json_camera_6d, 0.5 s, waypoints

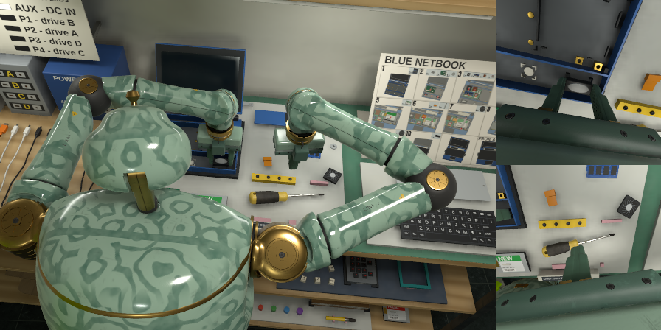R 113 -3 1090, -4 55 83, 100 -5 8, 0. L -74 -14 1204, -3 59 80, 100 8 -3, 43. Base. Camera 1842, 3 -60 -80
{"right": {"position": [0.113, -0.003, 1.090], "rotation": [-0.088, -0.832, 0.548, 0.995, -0.052, 0.081], "gripper": 0.000}, "left": {"position": [-0.074, -0.014, 1.204], "rotation": [0.081, -0.801, 0.594, 0.996, 0.081, -0.026], "gripper": 0.043}, "base": [0.000, 0.000, 0.000]}

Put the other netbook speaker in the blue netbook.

{"right": {"position": [0.113, -0.003, 1.090], "rotation": [-0.088, -0.832, 0.548, 0.995, -0.052, 0.081], "gripper": 0.000}, "left": {"position": [-0.074, -0.007, 1.213], "rotation": [0.076, -0.801, 0.593, 0.997, 0.077, -0.024], "gripper": 0.033}, "base": [0.000, 0.000, 0.000]}
